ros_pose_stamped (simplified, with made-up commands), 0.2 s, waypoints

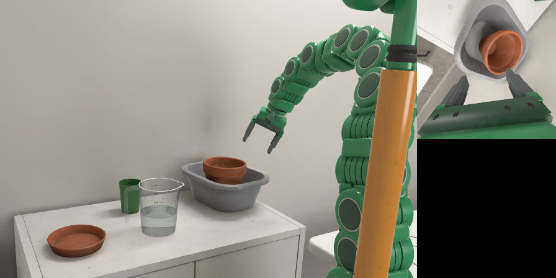R 656 -153 226, 41 17 -89, 54 75 39, 83. Camera -425 695 529, 84 -50 -21, -51 -86 5
pose: {position: {x: 0.6565, y: -0.1526, z: 0.2255}, orientation: {x: 0.321, y: 0.919, z: 0.150, w: 0.173}}
gripper: {position: 0.0832}

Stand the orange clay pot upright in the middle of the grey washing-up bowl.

pose: {position: {x: 0.6501, y: -0.1554, z: 0.2443}, orientation: {x: 0.321, y: 0.920, z: 0.150, w: 0.170}}
gripper: {position: 0.0940}
